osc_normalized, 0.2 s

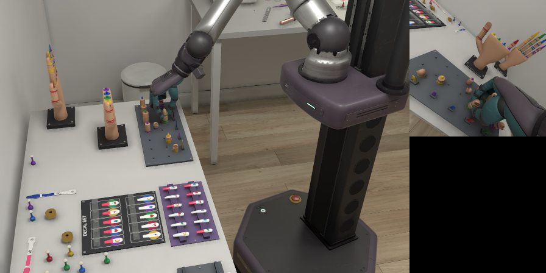R 461 -226 803, 0 0 -100, 98 -18 0, 6, tips 13 34 124, 25 59 126, 5 52 124, -10 42 59, -22 41 53. Base. Camera 922 966 1629, -37 -72 -58, -90 44 1

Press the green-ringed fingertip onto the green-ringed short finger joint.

[0.000, 0.000, 0.000, 0.000, 0.000, 0.000, 0.57, 0.007, -0.051, 0.003, 0.001, 0.057, -0.005, 0.000, 0.063, 0.005, 0.001, -0.002, 0.015, -0.004, 0.000, 0.013, 0.000, 0.000, 0.000]
